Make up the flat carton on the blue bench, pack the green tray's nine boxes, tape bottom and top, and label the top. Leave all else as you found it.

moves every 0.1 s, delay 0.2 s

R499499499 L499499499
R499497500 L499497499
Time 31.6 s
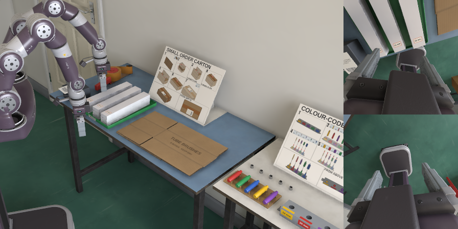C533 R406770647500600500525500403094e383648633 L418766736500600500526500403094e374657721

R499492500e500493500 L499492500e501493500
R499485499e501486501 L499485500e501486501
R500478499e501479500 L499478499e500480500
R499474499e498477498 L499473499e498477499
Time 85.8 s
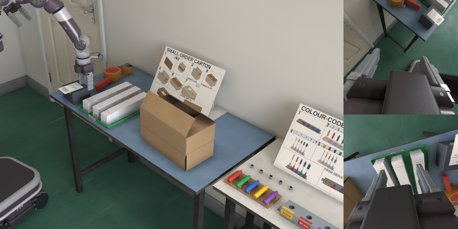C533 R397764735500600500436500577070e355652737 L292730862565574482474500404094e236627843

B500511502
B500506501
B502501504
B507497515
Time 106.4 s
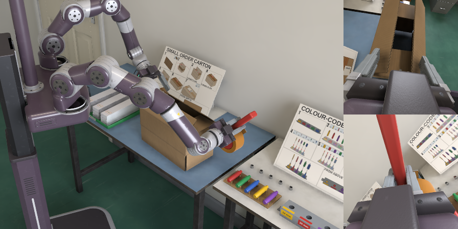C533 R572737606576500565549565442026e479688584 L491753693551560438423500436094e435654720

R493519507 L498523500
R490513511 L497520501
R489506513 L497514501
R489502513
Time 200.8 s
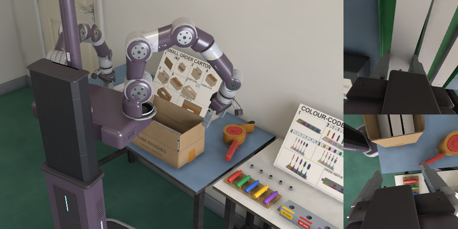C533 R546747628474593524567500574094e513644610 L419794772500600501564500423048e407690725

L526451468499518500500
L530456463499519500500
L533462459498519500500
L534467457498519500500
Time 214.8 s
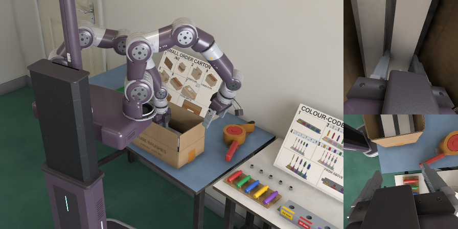C533 R546747628474593524567500574094e513644610 L491792665499600500433500426048e456676661

hold
hold
hold
L499499499500500500507
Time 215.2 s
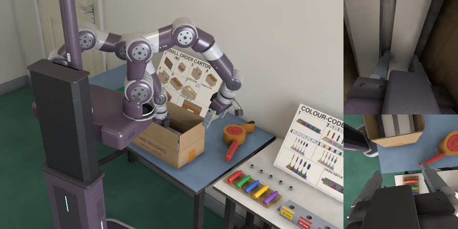C533 R546747628474593524567500574094e513644610 L491797665500600500433500426048e457680661

hold
hold
hold
L500482502e493488500
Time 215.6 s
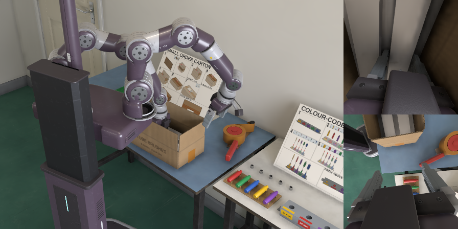C533 R546747628474593524567500574094e513644610 L491797665500600500433500426055e457680661

L502464503
L504450505
L505443507
L506438508
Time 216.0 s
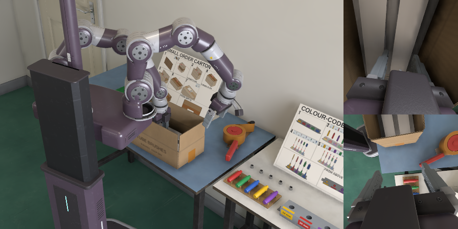C533 R546747628474593524567500574094e513644610 L492787666500600500433500426055e454674661

L504438509500498501500
L494443518500488501500
L482453530500477501500
L471471543500471500500
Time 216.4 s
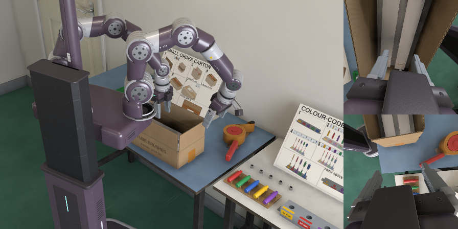C533 R546747628474593524567500574094e513644610 L494762669501600500435501424055e447657662

L464489551500470500500
L461502555500470501500
L462509555500470501500
L462515554500470501500
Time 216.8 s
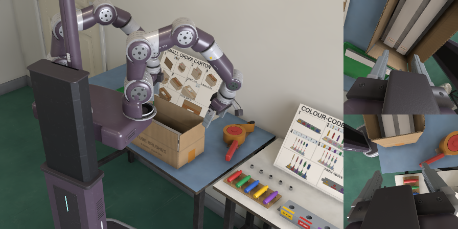C533 R546746628474593524567500574094e513644610 L482752688501600500471500404055e436646670

L463518552501470501500
L463521553501470501500
L463522552501470501500
L464524551501470501500
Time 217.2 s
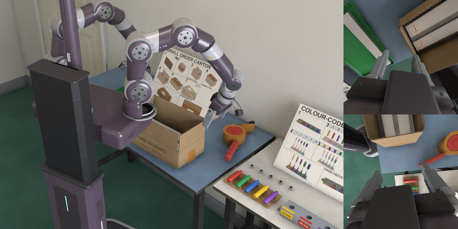C533 R546747628474593524567500574094e513644610 L467759712501600499516499401055e431649683

L464527550502470500500
L465529549502471500500
L467528546501472501500
L478518529501482501500
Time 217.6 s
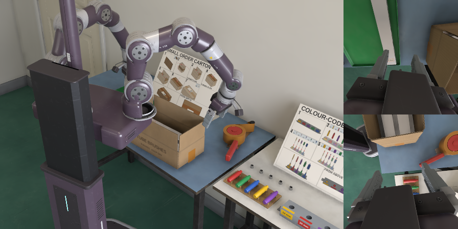C533 R546747628474593524567500574094e513644610 L451772736500600499560499420055e425660702

L491506510
L498500501502499500500
hold
hold
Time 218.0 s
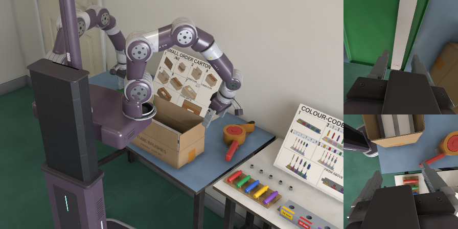C533 R546747629474593524567500574094e513644610 L445777744500600499572500431055e423665708

hold
hold
hold
hold
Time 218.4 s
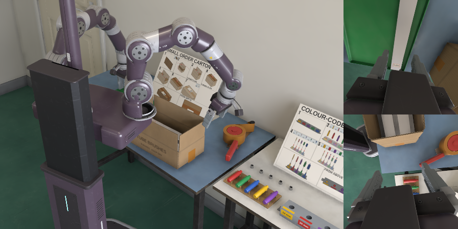C533 R546747628474593524567500574094e513644610 L446777744500600500572500431055e423665707

L499500500
hold
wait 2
L498518499500500500506
L497537498
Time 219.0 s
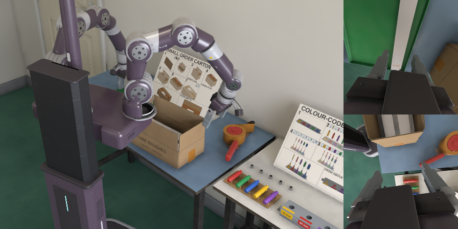C533 R546747628474593524567500574094e513644610 L446777744500600500572500431055e423665708

L496546498
L496544499
L497538499
L498531498
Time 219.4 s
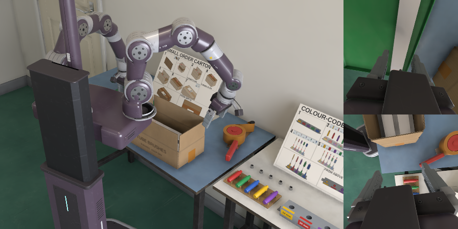C533 R546747628474593524567500574094e513644610 L445792744499600500572500431061e425679712

L498527499
L498524499
L499514499
hold
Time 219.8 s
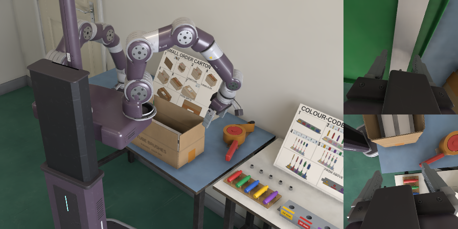C533 R546747628474593524567500574094e513644610 L444806744499600500572500431061e426690714

hold
hold
L499500500
L499500500500500499497
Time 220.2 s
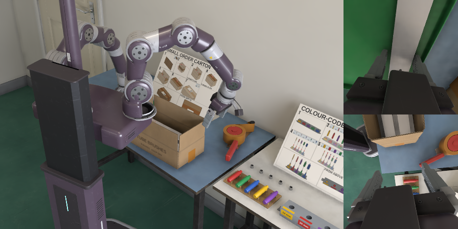C533 R546747628474593524567500574094e513644610 L444808744499600500572501431061e426691714

hold
L499499500500500500497
hold
L499499499500500500497
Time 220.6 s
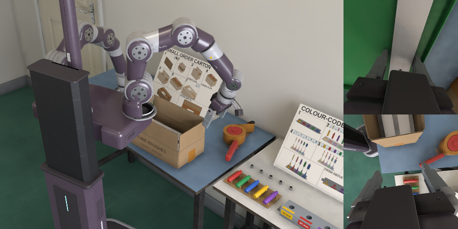C533 R546747628474593524567500574094e513644610 L444808744500600500572500431058e426691714

hold
L499499500500500500497
hold
L499500500500500500497
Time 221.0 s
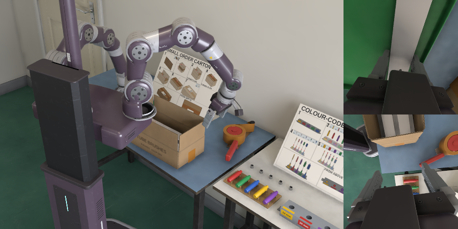C533 R546747628474593524567500574094e513644610 L444808744500600500572500431052e426691714

hold
hold
hold
L499486499e497490495
L500471499500501500500
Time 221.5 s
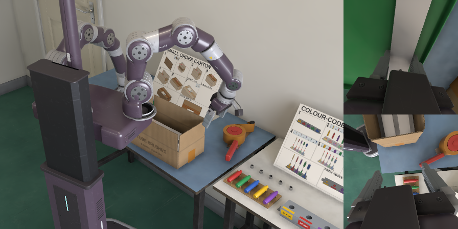C533 R546747628474593524567500574094e513644610 L444808744500600500572500431048e426691714

L502453497500510500500
L505440492500521500500
L510436485500525500500
L516439478499526500500
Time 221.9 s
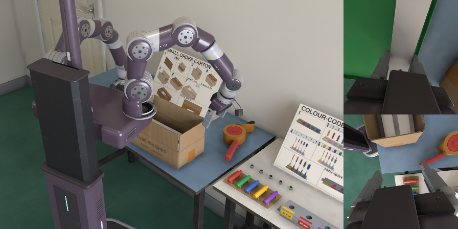C533 R546747628474593524567500574094e513643610 L445794743500600501565500424048e425681711

L522444470499527501500
L526449463499526501500
L530457458499526500500
L532464455498526500500
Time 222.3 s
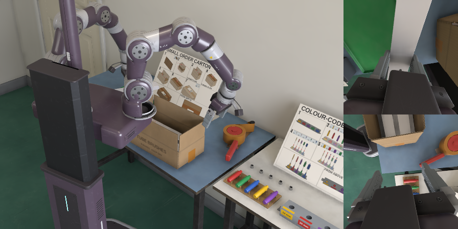C533 R546747628474593524567500574094e513643610 L454766730500600501527501404048e426655696

L535471451498526500500
L537476448499526500500
L538483446499527500500
L539489446499526500500
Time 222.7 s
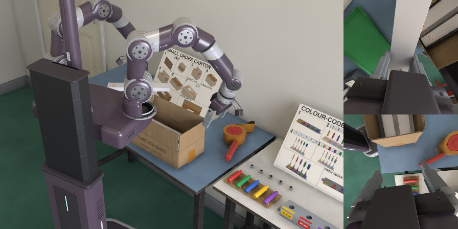C533 R546747628474593524567500574094e513643610 L467755713500600501494501400048e428648686

L538495446499526500500
L538502445499526500500
L538510446498526499500
L536516450498524499500
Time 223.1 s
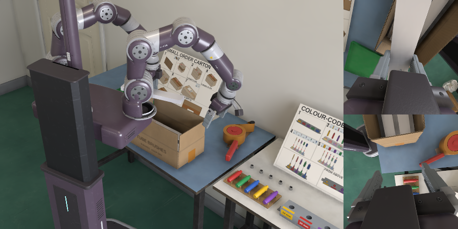C533 R546747628474593524567500574094e513643610 L484751690499600501456501410048e436646673

L522511468499515499500
hold
hold
L498499500
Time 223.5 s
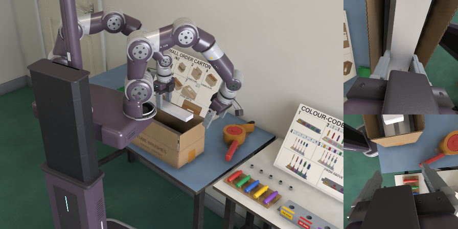C533 R546747628474593524567500574094e513643610 L496756673499600501433500426048e445652664

hold
hold
L500499499
L500499498
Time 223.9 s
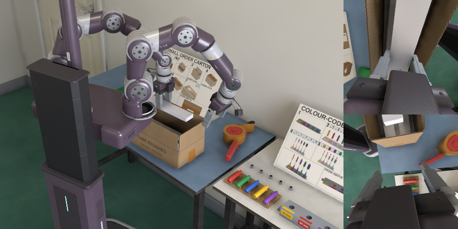C533 R546747628474593524567500574094e513643610 L496756673500600500433500425048e445652664

L499499499
hold
hold
hold
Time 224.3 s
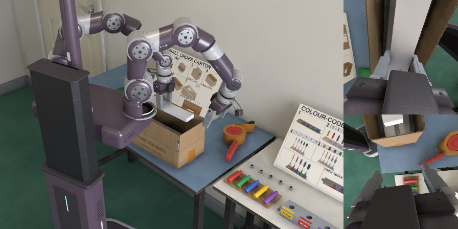C533 R546747628474593524567500574094e513643610 L496756673500600500433500425048e445652664

Re496505499 L499512499504501504500e500499500
L500524498507501508500
L505529494504500505500
L509528492499500499500
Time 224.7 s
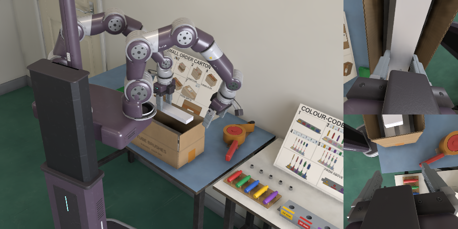C533 R546747628474593524567500574094e512644610 L496761672494600505433500426048e450656663

L503535495496500495500
L497544500495500494500
L495547502497500495500
L496545502
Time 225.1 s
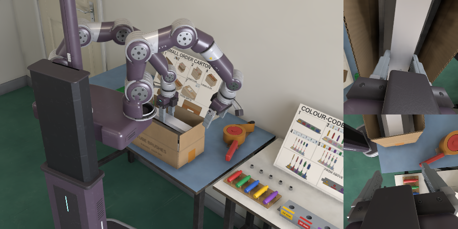C533 R546747628474593524567500574094e512644610 L498774670497600502433499426048e454664663

L498533501
L498520500
L498509500
hold
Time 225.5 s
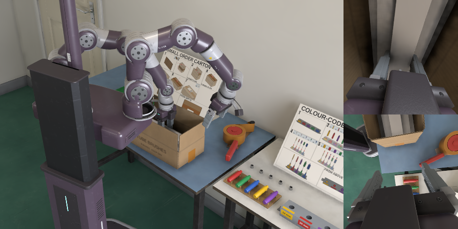C533 R546747628474593524567500574094e512644610 L498791671499600501433500426048e458677665

hold
hold
hold
hold
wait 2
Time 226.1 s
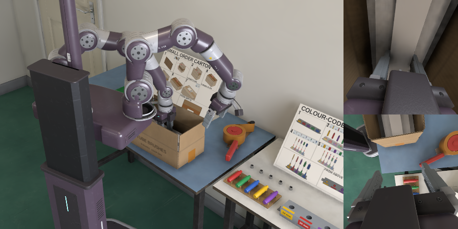C533 R546747628474593524567500574094e512644610 L497793671500600501433500426048e458678665

hold
L498499500499500500507
hold
L499499500
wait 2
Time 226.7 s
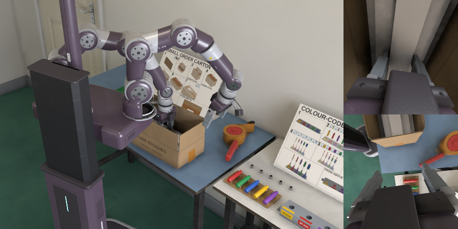C533 R546747628474593524567500574094e512644610 L497792671500600500433500426055e458678665

hold
R490501524500496497500e499493512 L499485500e490494498
R481503547500492494500e499494512 L499470500e488480497
R477503557500490493500 L499457500
R477503558500490492500 L498450500
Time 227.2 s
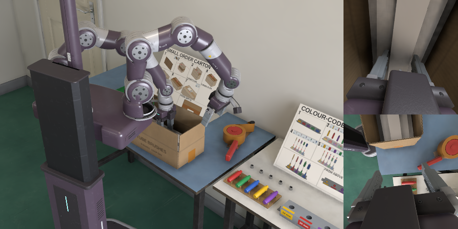C533 R543748638476594523563498578094e511642615 L497786671500600500433500426055e455674665

R478503557501490493500e488497528 L499446500e492479498
R478502556502490493500 L496448501
R478503557502490493500 L476464508499496500500
R478503557502491493500 L453484517498491501500
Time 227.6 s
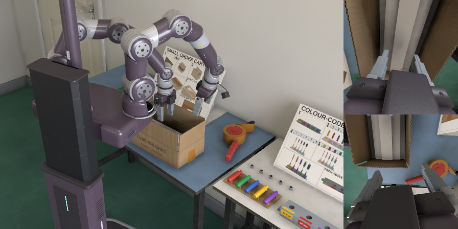C533 R534749663483597519550492586094e506641628 L497765671500600500433500426055e447659664

R477503559501491493500 L442493522497489502500
R477502558501490493500 L441495522497490502500
R479502558502490493500 L441495522498490502500
R479503558502490493500 L441495521498489503500
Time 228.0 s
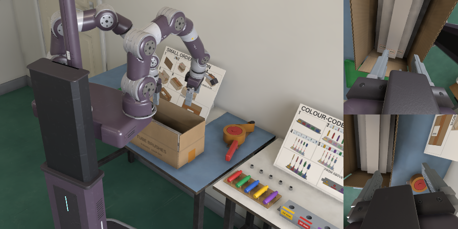C533 R525751688490598517536488593094e501644642 L475760680500600496444497417055e434649669

R478503558502490493500 L442495521497490503500
R478503558502490493500 L441495521497490503500
R479503558502491493500 L441494522498489502500
R480502554501491494500 L441495521498489502500
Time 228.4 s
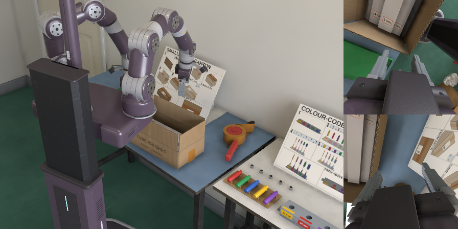C533 R516753713498599516520485597094e496650656 L451758690499600491457492410055e420643674

R486501534501494496500 L441495521498490503500
R495500513 L441495521498490503500
L442494520498490503500
L442494520498489503500
